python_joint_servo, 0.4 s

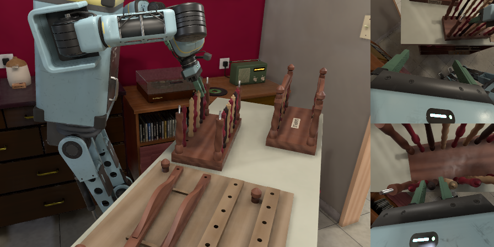R joints 108 4 -112 103 -109 79 -60, 422 15 169, 40 -12 -91, -28 -96 0, 32. L joints 127 104 -110 136 96 -60 -7, 339 350 297, 49 -42 -76, -64 -77 0, 110. Torso joints 512. Base. Camera 265 -1178 585, 7 90 -42, 100 -7 2
right.servo_j([1.877, 0.067, -1.954, 1.796, -1.905, 1.371, -1.048])
right.gripper.move(0.032)
left.servo_j([2.216, 1.808, -1.913, 2.382, 1.673, -1.049, -0.117])
left.gripper.move(0.110)
torso.move(0.512)
base.move(0.000, 0.000, 0.000)

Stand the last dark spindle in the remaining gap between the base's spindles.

right.servo_j([1.940, 0.121, -1.908, 1.851, -1.847, 1.407, -1.070])
left.servo_j([2.215, 1.807, -1.913, 2.383, 1.672, -1.048, -0.116])
